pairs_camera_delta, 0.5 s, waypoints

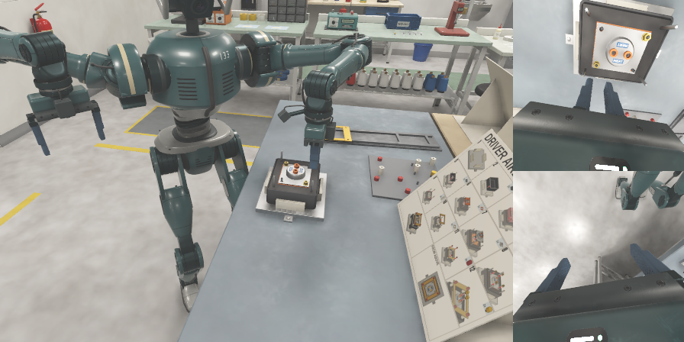R -428 -69 761, -1 83 56, 79 -34 51, 110. L 156 -25 868, 4 84 54, 29 -53 80, 22. Base. Camera 604, 1 -83 -56

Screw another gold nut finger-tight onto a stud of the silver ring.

R: position x=+0 y=+0 z=+0 rotation rx=+0.0 ry=+0.4 rz=+0.3 | L: position x=+25 y=-3 z=+7 rotation rx=+0.7 ry=-41.2 rz=-30.3 | base forward=+0 left=+0 turn_left=+0.0
